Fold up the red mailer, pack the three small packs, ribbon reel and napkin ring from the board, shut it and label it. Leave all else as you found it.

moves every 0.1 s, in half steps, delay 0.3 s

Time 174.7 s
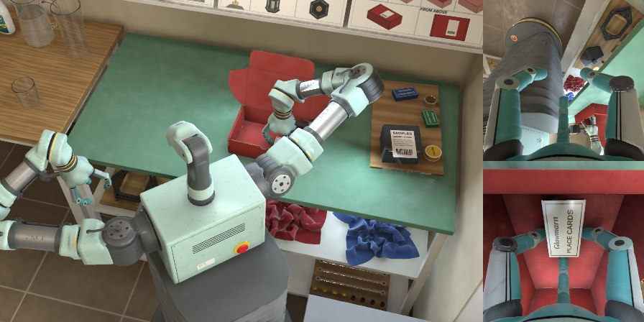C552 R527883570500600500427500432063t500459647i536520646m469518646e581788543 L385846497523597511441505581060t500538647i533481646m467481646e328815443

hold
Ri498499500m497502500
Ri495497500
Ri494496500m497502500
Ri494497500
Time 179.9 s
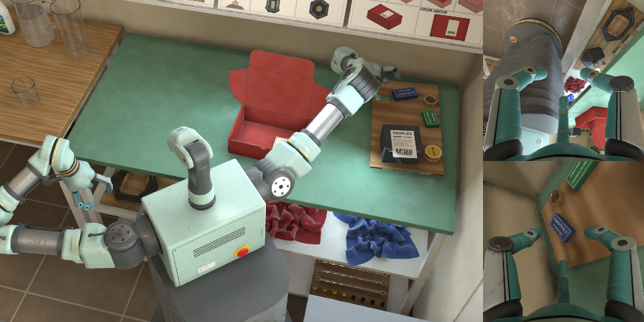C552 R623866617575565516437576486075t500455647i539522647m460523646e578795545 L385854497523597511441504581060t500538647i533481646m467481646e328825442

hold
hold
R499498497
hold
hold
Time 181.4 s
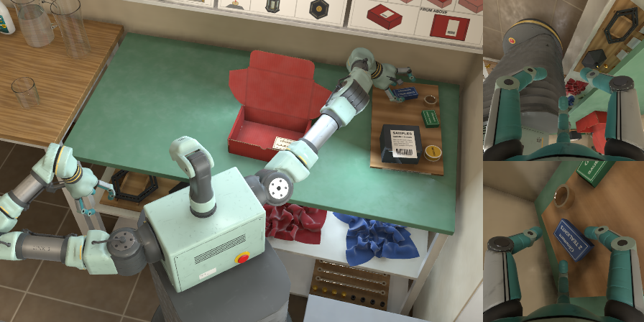C552 R641875625575564514437577489075t500455647i539522647m460523646e575816553 L385860497523597511441504581060t500538647i533481646m467481646e328829443

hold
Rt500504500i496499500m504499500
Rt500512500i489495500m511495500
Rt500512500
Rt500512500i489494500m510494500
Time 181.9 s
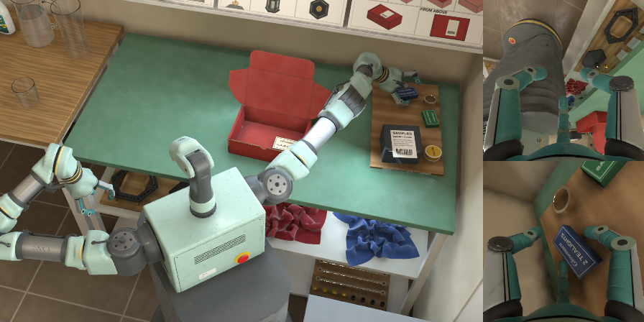C552 R645878626575564515437577489074t500455647i539521646m461522646e574820555 L385860497523597511441504581060t500538647i533481646m467481646e328829443

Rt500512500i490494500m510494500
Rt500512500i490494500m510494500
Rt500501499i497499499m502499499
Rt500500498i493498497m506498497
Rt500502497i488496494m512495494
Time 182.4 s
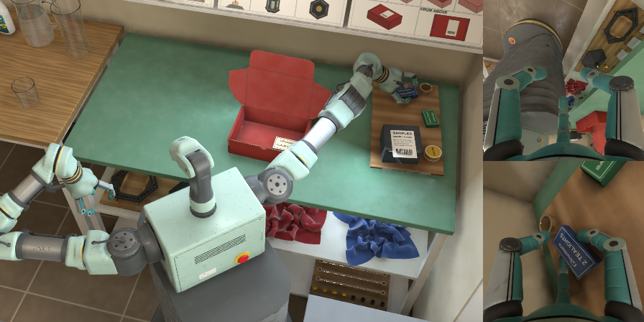C552 R645878626575564515437577489045t500472647i528515647m472515647e574820555 L385860497523597511441504581060t500538647i533481646m467481646e328829443

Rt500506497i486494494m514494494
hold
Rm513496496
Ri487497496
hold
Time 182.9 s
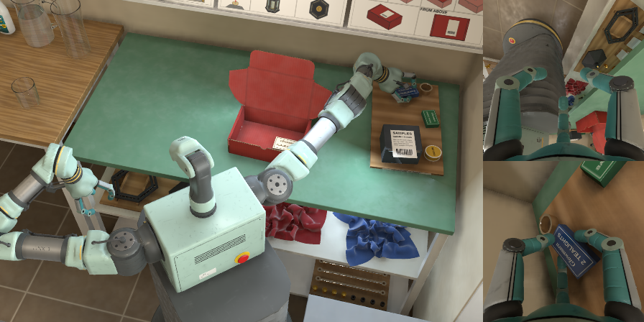C552 R645878626575564515437577489038t500478644i526511646m472512645e574820555 L385860497523597511441504581060t500538647i533481646m467481646e328829443

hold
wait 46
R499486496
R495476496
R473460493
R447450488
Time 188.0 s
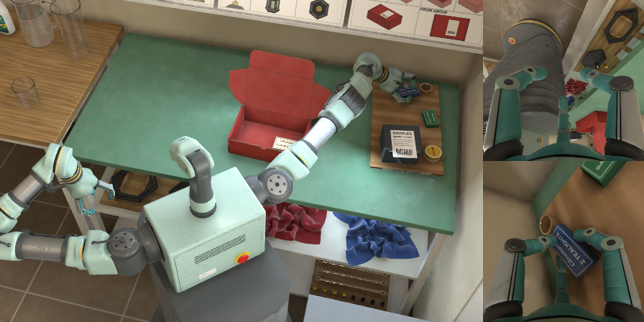C552 R645878626575564515437577489036t500480643i526510645m472511645e574820555 L385860497523597511441504581060t500538647i533481646m467481646e328829443

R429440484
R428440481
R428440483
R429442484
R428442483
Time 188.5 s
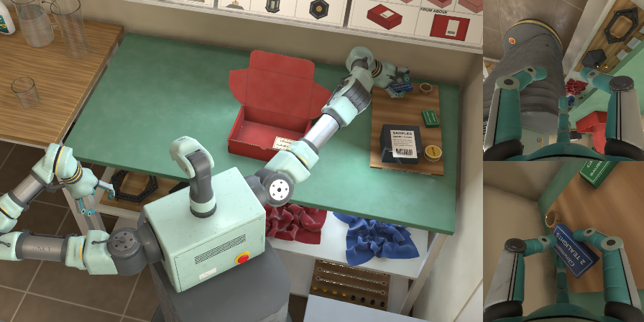C552 R634868624575564515437577489036t500480643i526510645m472511645e576807550 L385860497523597511441504581060t500538647i533481646m467481646e328829442

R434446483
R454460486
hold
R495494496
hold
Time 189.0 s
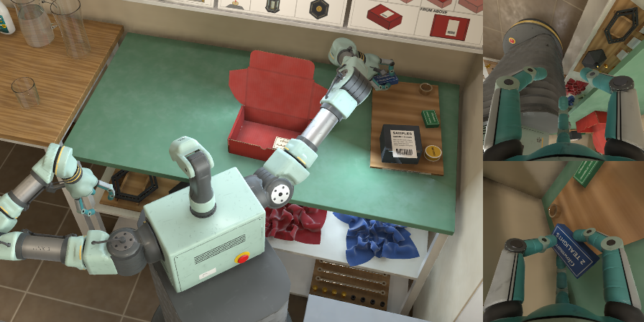C552 R619856621576564515437577489036t500480643i526510645m472511645e572793546 L385860497523597511441505581060t500538647i533481646m467481646e328829443

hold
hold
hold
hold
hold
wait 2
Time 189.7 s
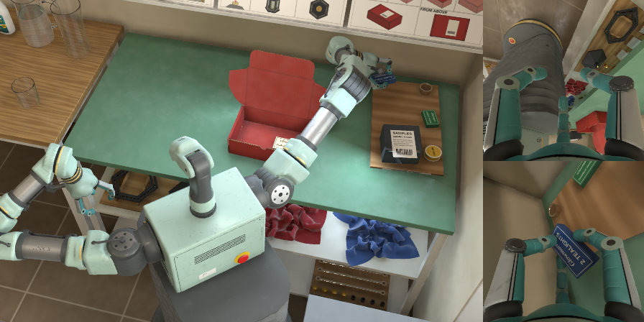C552 R619856621575564515437577489036t500480643i526510645m472511645e572793546 L385860497523597511441504581060t500538647i533481646m467481646e328829443

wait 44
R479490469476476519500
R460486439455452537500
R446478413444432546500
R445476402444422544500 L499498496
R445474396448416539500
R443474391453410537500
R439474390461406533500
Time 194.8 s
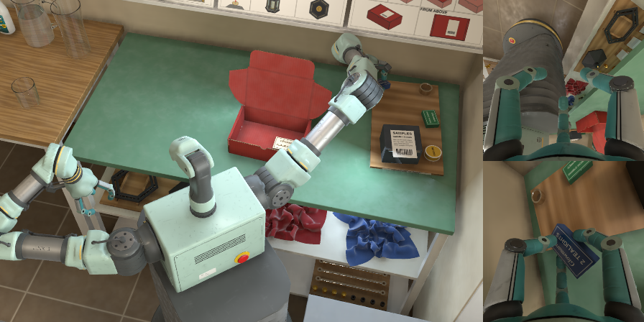C552 R610854608552584516434551445036t500480643i526510645m472511645e580786531 L385860497523597511441504581060t500538647i533481646m467481646e328829442

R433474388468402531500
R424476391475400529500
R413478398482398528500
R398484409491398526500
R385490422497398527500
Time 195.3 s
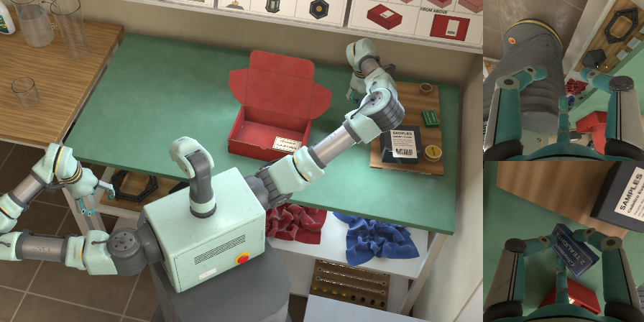C552 R594849584517598514487516402036t500480643i526510645m472510645e588780506 L385860497523597511441505581060t500538647i533481646m467481646e328829443

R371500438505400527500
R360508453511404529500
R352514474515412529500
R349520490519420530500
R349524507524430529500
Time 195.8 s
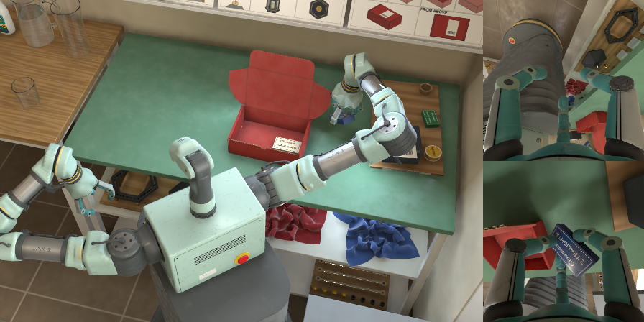C552 R567848568485598515558521421036t500480643i526510645m472510645e594786491 L385860497523597511441505581060t500538647i533481646m467481646e328829443

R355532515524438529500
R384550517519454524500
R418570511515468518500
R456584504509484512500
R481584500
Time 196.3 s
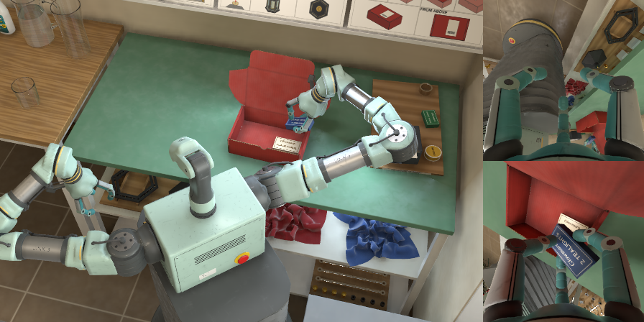C552 R533855569457589514582545466036t500480643i526510645m472510645e600802503 L385860497523597511441505581060t500538647i533481646m467481646e328829443

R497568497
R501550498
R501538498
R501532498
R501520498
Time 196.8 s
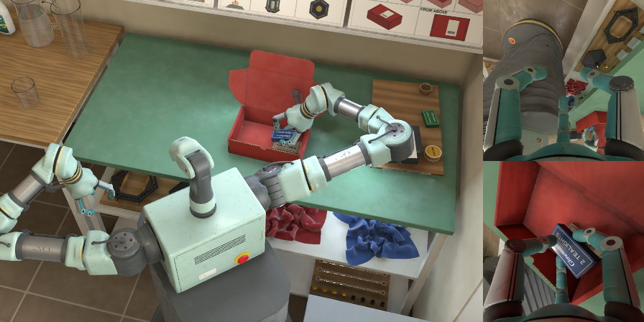C552 R528873570451586514582551474036t500480643i526510645m472510645e601809508 L385860497523597511441504581060t500538647i533481646m467481646e328829443

Ri488497496m512497496
Rt500495501i493500498m508499498
Rt500487503i502505500m499504500
Rt500481503i508509501m493508501
Ri509509501m492509501
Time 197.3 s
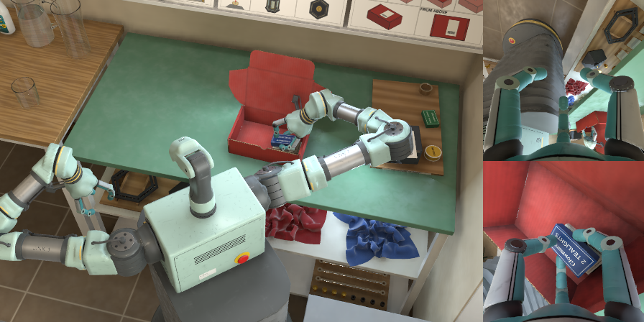C552 R528877570451586514582551474036t500479643i527509645m472510645e601809509 L385860497523597511441504581060t500538647i533481646m467481646e328829443

Rt500491501i507508501m493508501
Ri503504501m497504501
Ri500502500
hold
hold
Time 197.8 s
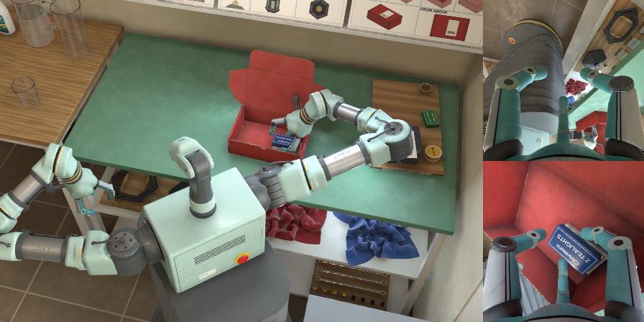C552 R528877570452586514582551474065t500460646i535520647m465520647e601809509 L385860497523597511441504581060t500538647i533481646m467481646e328829443

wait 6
R501498496
hold
hold
hold
R501476498
R501452498
R501422498
R508410496499500496500t500496500i504502500m497502500
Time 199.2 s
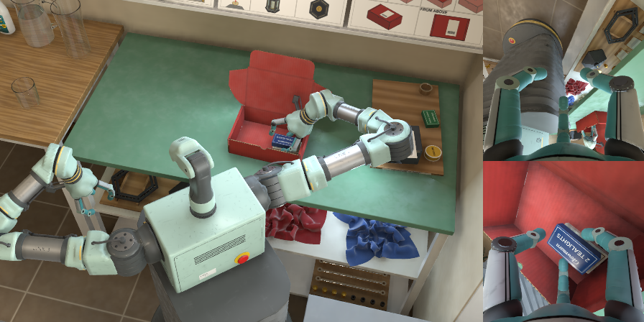C552 R528876570451586514582551474065t500460646i535520646m465520647e601809509 L385860497523597511441504581060t500538647i533481646m467481646e328829443

R550418486493506478500t500487500i511506500m490506500
R597438472486512461500t500480500i518510500m483510500
R632454468480518453500
R645462474482520454500
R649470486484522461500
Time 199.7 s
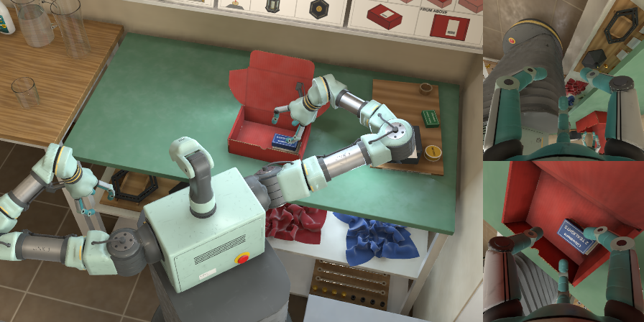C552 R536860568462592512586540469085t500449647i543525647m457525647e599801503 L385860497523597511441505581060t500538647i533481646m467481646e328829443

R652476500486522468500
R654482514488522475500
R655486524492522480500
R653492534495524483500
R652498543496524486500
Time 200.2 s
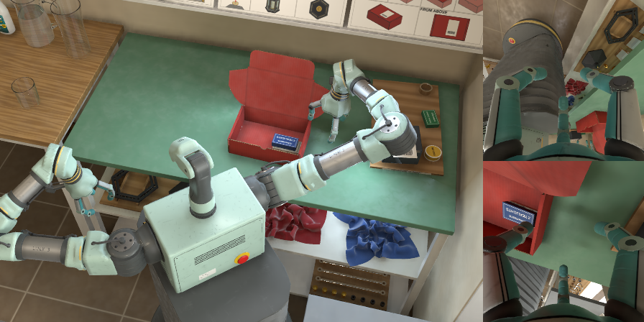C552 R571854565492600504587509451105t500440647i553530646m448530647e593785495 L385860497523597511441504581060t500538647i533481646m467481646e328829443

R650502550498524489500
R647506558500524487500
R646510562503526484500
R643512565504526476500
R641512564506528464500
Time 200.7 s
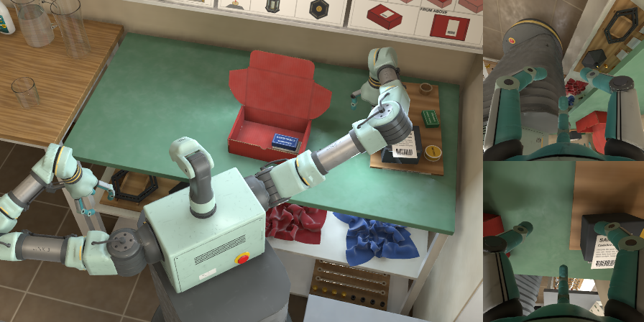C552 R606853576502600501576500435105t500440647i553530646m448530647e591785506 L385860497523597511441504581060t500538647i533481646m467481646e328829443

R638512561507528450500
R636514554510528429500e488538564
R624512545511526419500
R581506530511516438500
R537502515
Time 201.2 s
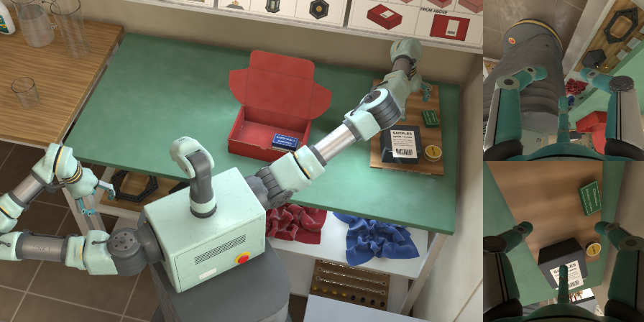C552 R639856590532595502557482420105t500440647i553531646m448530647e589795526 L385860497523597511441504581060t500538647i533481646m467481646e328829443

hold
R501498498501500496500
hold
hold
R520524498500502500500
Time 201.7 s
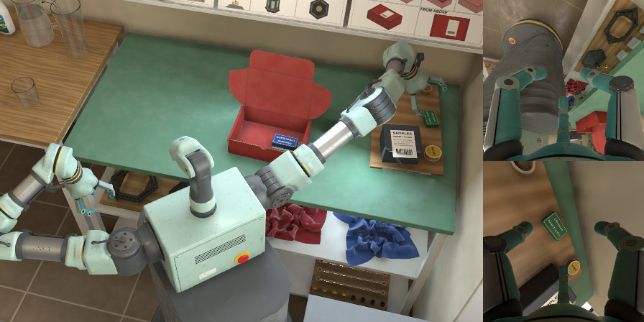C552 R650857594556583503545472415105t500440647i553531646m448530647e588797529 L385860497523597511441504581060t500538647i533481646m467481646e328829442

R538550501
R550570503500504500500
R550568503
R542558500
R535546497
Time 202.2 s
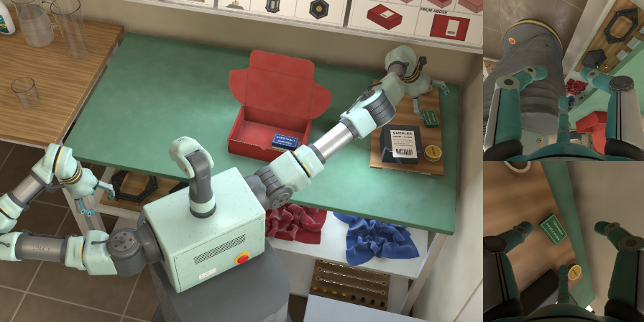C552 R655864595557582501544472415105t500440647i553531646m448530647e589804533 L385860497523597511441504581060t500538647i533481646m467481646e328829443

R529538497
R527536497
R520524497
hold
Rt500507500i496498500m503498500
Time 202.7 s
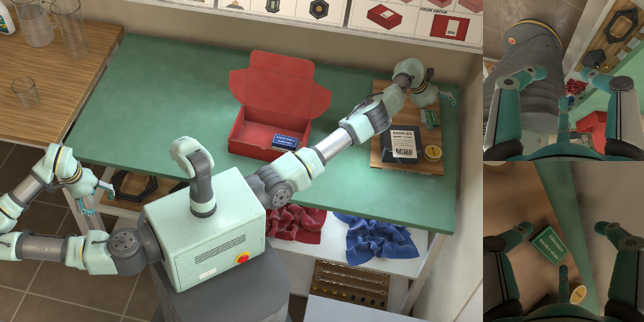C552 R664876595557582501543472414105t500440647i553531646m448530647e589818538 L385860497523597511441504581060t500538647i533481646m467481646e328829442

Rt500515500i489494500m510494500
Rt500514500
Rt500508500i489494500m510493500
Ri490494500m510493500
Rt500491500i490494500m499499500
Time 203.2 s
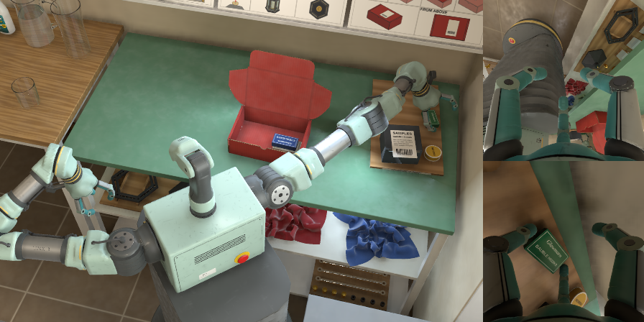C552 R665878595557582501543471414086t500451647i545526646m455527647e589821539 L385860497523597511441504581060t500538647i533481646m467481646e328829443

Rt500502500i498499500m502498500
Rt500509499i496497499m505496499
Rt500516498i491494497m515491497
Ri489494497m515490497
Rt500513498i490494497m517487496
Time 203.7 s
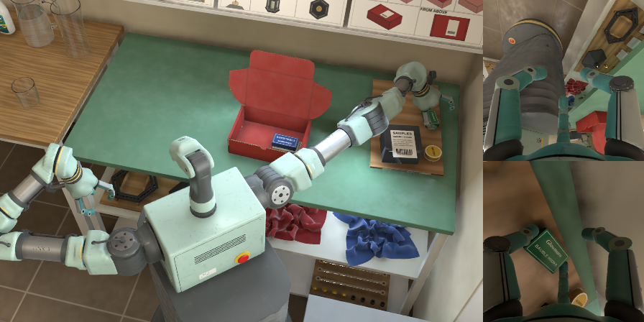C552 R665878595557582501543472414075t500452647i536521646m459524647e589821539 L385860497523597511441504581060t500538647i533481646m467481646e328829443

Rt500514498i494497499m514485497
hold
Rm511484497
hold
Rm510483497
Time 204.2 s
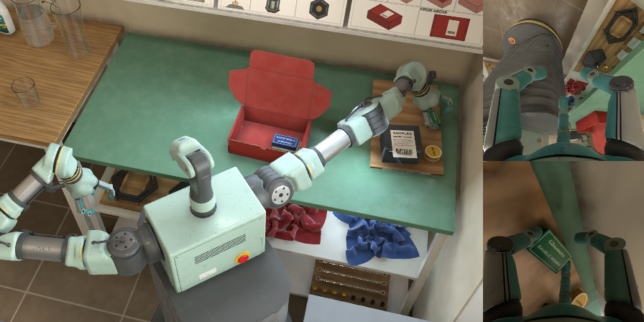C552 R665878595557582501543472414062t500455646i523514643m464527646e589821539 L385860497523597511441504581060t500538647i533481646m467481646e328829442

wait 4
Rm511482496
R498486495
R495476496
R482460498
R469452498
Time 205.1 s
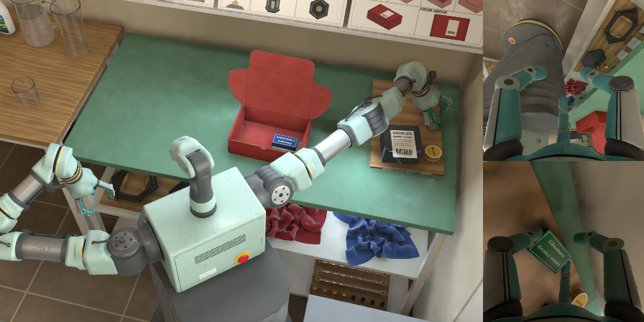C552 R665878595557582501543472414062t500455647i523513643m463526646e589821539 L385860497523597511441504581060t500538647i533481646m467481646e328829442

R459442496
R452436492m510482496
R446428492
R443424493
R447432494
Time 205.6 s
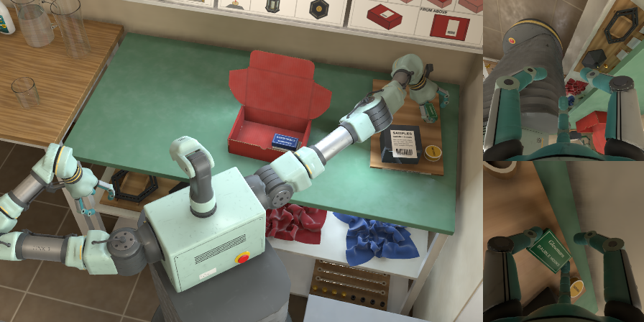C552 R659867595557582501543472414062t500455647i523513643m463526646e589809534 L385860497523597511441504581060t500538647i533481646m467481646e328829442

R465456496
R484480497499502502500
hold
hold
hold
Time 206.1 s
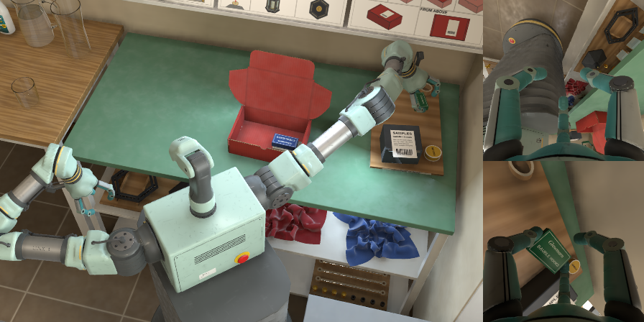C552 R649855595557582501543472414062t500455647i523513643m462525646e587796530 L385860497523597511441505581060t500538647i533481646m467481646e328829443

hold
hold
hold
R499494497
hold
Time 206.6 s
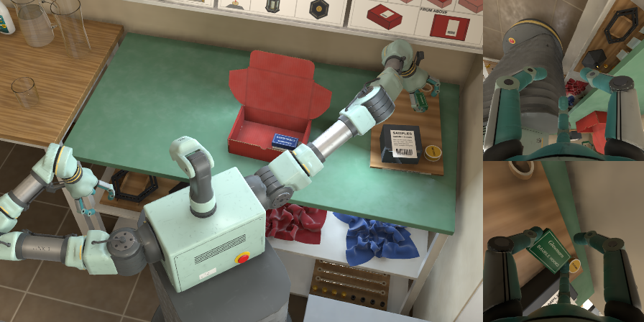C552 R649855595557582501542472414062t500455647i523513643m462525646e587796531 L385860497523597511441504581060t500538647i533481646m467481646e328829443

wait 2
R450480474501504509500
R403466449502508518500
R373450426502512520500
R370448418502514520500
R372450419500514517500
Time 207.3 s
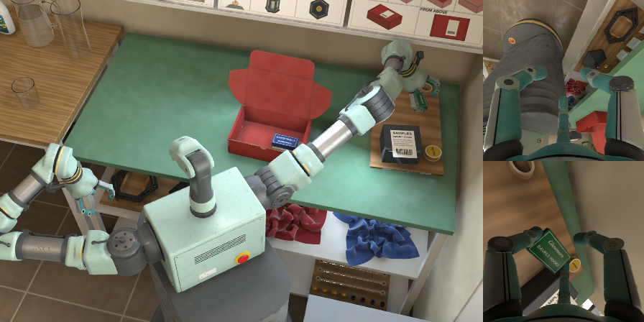C552 R644854593554584500542473413062t500455647i523513643m462525646e586790526 L385860498523597511441505581060t500538647i533481646m467481646e328829443

R371454421501512515500
R367460426500512513500
R361466432499512508500e474454446
R353474442498514506500e494482464
R349484454499512504500e509506486
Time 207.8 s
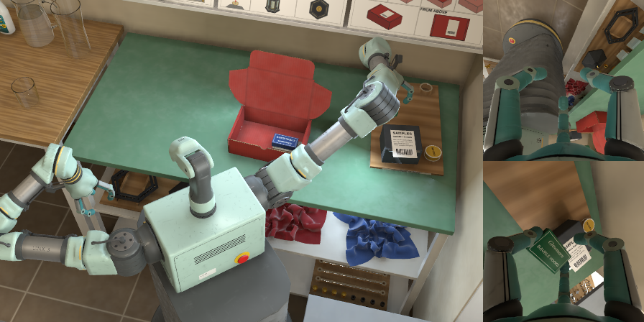C552 R615844576543590497537480409062t500455647i523513643m462525646e581772507 L385860497523597511441505581060t500538647i533481646m467481646e328829443

R348494468499512502500e505510515
R347502478498510499500e489502545
R345512490497510497500
R343518500497510497500
R344528509499510497500
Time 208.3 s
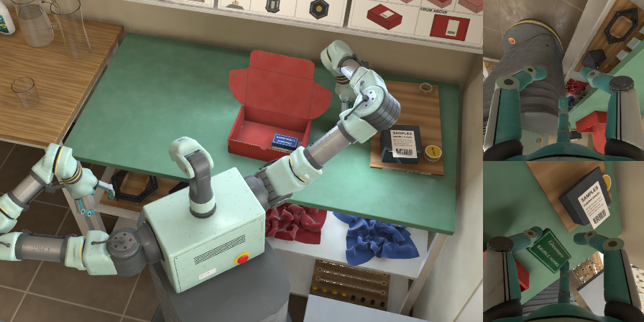C552 R581840565540591494529481406062t500455647i523513643m462525646e580770505 L385860497523597511441504581060t500538647i533481646m467481646e328829443

R346532516499508496500
R348538523499506496500e413508628
R350542528497506497500e403522633
R353546533497506497500e401540633
R358550537499506497500e400558628
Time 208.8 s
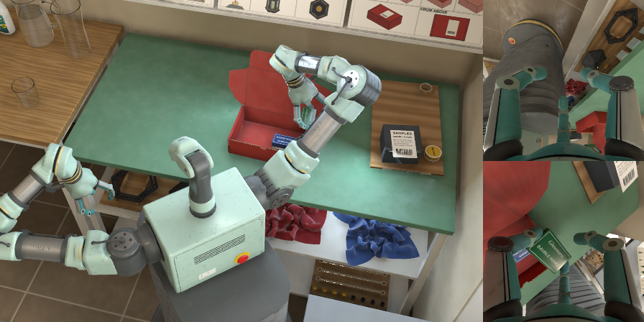C552 R546845566544589490521478405062t500455647i523513643m462525646e565768529 L385860497523597511441504581060t500538647i533481646m467481646e328829443

R381564532499506497500e410566611
R413578525e433578593
R451590513e462578572
R482594504e486572552
R498582499e493558538
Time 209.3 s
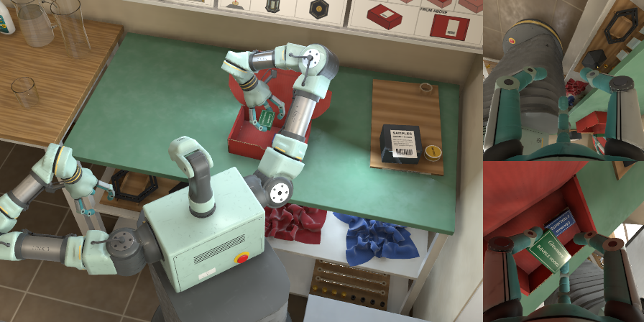C552 R514857574548587486516475404062t500455647i523513643m462525646e544780556 L385860497523597511441505581060t500538647i533481646m467481646e328829443

R501564498e495544526
R501546498
R501536498
R501520498
R501508498t500511498m511490498
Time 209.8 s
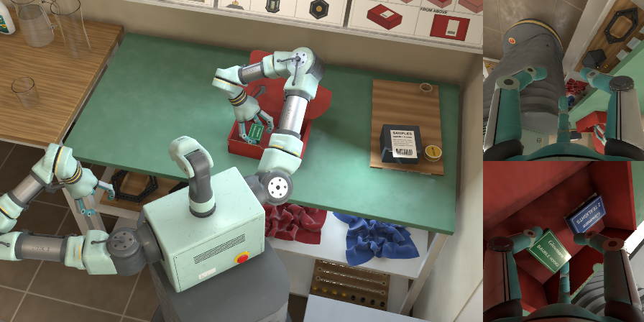C552 R510876575548587485516475404062t500455647i523513643m462525646e542792564 L385860497523597511441504581060t500538647i533481646m467481646e328829442

R501500498500500500500t500504500m503495500
Rt500499500i501500500m499500500
Rt500498500i502501500m497500500
Rt500497500i503502500m497501500
Rt500496500i504503500m497501500
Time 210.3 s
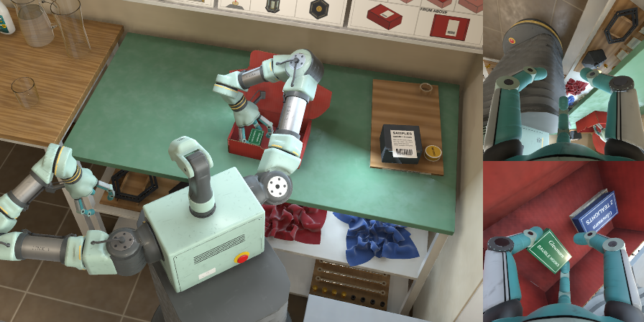C552 R510880575547587485516475404063t500455647i523513643m462526647e541794565 L385860497523597511441504581060t500538647i533481646m467481646e328829443

Rt500488500i520512503m489504500
Rt500491500i521512503m491503500
Rt500496500i518510502m495501500
Ri510505501m500499500
Ri505502500m501498500
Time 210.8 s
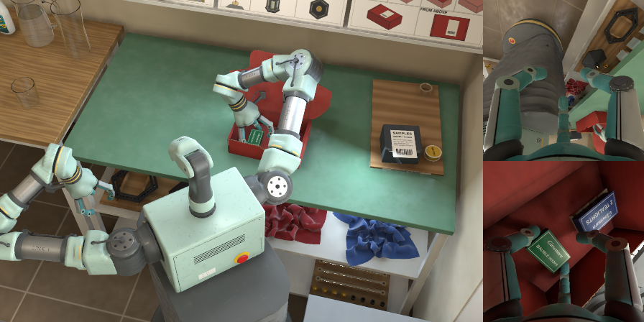C552 R510880575547587485516475404082t500446647i533520645m454529647e541794565 L385860497523597511441504581060t500538647i533481646m467481646e328829443

hold
Ri501501500
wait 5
R504500499
hold
hold
hold
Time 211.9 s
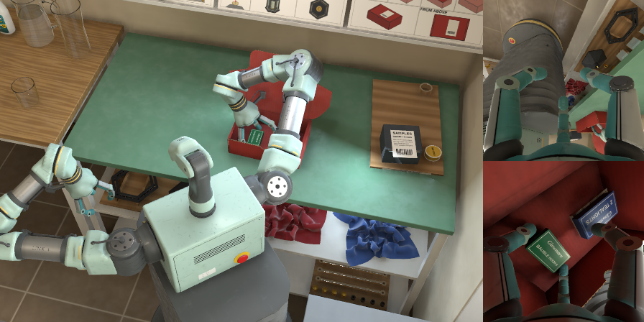C552 R510880575547587485516475404095t500445647i548528647m452528647e541794565 L385860497523597511441505581060t500538647i533481646m467481646e328829443

R503480499
R503458499
R501430498
R501414498
R501402498e503448467
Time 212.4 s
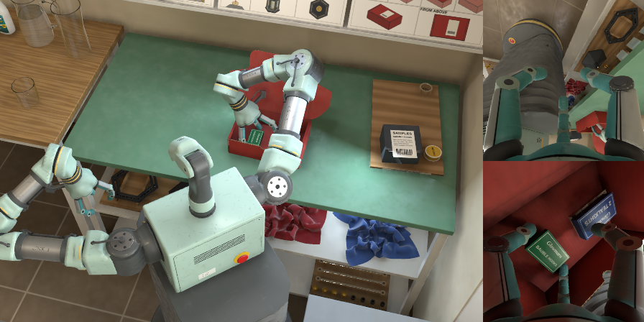C552 R511877575547587485516475404095t500445647i548528647m452528647e542792564 L385860497523597511441505581060t500538647i533481646m467481646e328829443

R498404499501500503500
R483436505506500519500
R467476510511500536500
R457506513514500550500
R455516514516500552500
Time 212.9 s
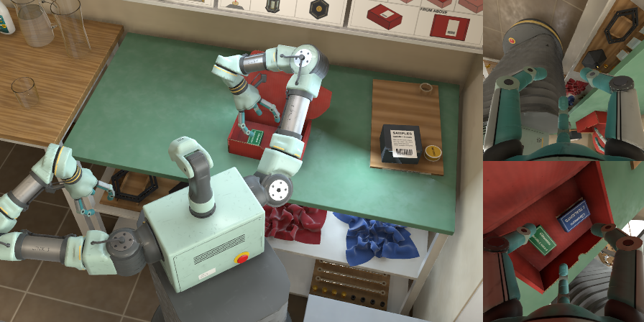C552 R509858575544589487517478404095t500445647i548528647m452528647e545781557 L385860497523597511441505581060t500538647i533481646m467481646e328829443

R455518514516502552500
R458520511515502548500
R470524507510500533500
R487528502505500517500
R496530501
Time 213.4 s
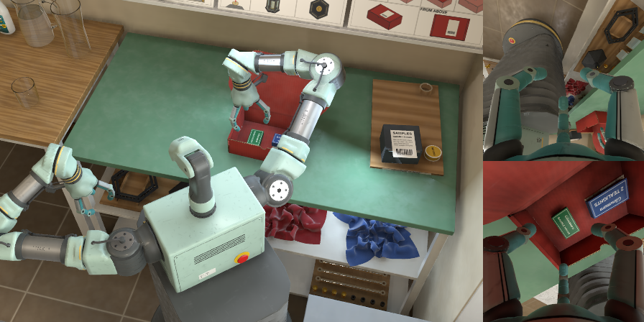C552 R498861579507600498521497402095t500445647i548528647m452528647e559791555 L385860497523597511441505581060t500538647i533481646m467481646e328829443

R501528498e500522511
R501522498
hold
R503518499m498499501
hold
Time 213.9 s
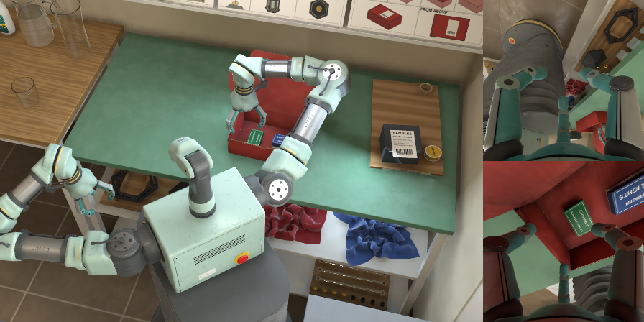C552 R496865579498600500521501402095t500444647i548528647m453528646e563797556 L385860497523597512441504581060t500538647i533481646m467481646e328829443

hold
Rm497499502
hold
R503514499
R503494499m496499502
R503474499
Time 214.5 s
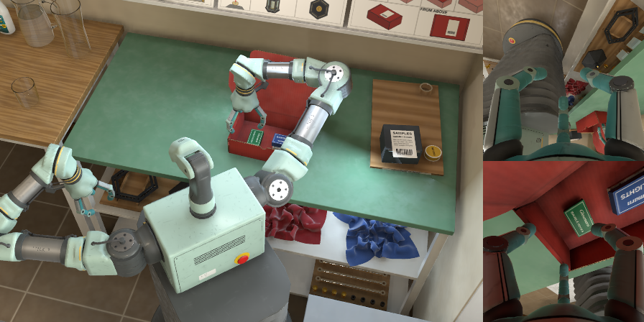C552 R496866579497600501521501402095t500444647i548528647m453528646e563797556 L385860497523597512441504581060t500538647i533481646m467481646e328829443

R501470498m496499501e484460490
Rm501500500e482450485
Rm502500499e479444482
Re475444481
Re471442479
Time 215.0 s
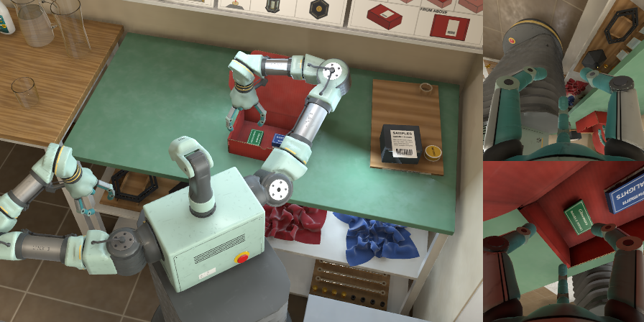C552 R496862580499600500521500402097t500445647i548528647m449527648e561792554 L385860497523597511441505581060t500538647i533481646m467481646e328829443

Re467442480
Re465444479
Re461444478
R510496495t500503500i497498500m504499500e471454475
R555490483503496497500t500504500i496498500m505498500e522474461
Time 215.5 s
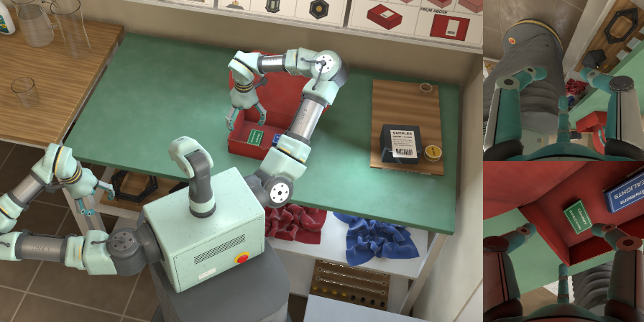C552 R496862579500600500521500402095t500445647i548528647m451527647e555779549 L385860497523597511441505581060t500538647i533481646m467481646e328829443

R603484466504492495500i496498500
R639480453505488493500t500503500i496497500m504498500
R649482450505488493500t500504500i496497500m504498500
R649482455503486492500t500504500i496498500
R648482459503486492500t500501500i498499500
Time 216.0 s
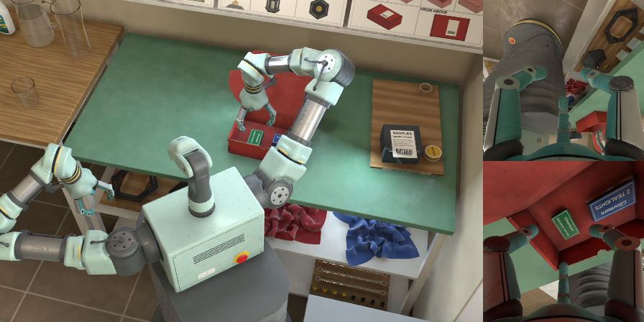C552 R511860575502600502525502403087t500448647i544526647m456526647e564774537 L385860497523597511441505581060t500538647i533481646m467481646e328829442

R649482463501486492500t500505499i493496499m508495499
R651482468500484494500t500502500i497498500m503498500
R653482473500484494500t500507499i492495499m508495499
R655482480499482496500t500499500i503502500m497502500
R657482487499482496500
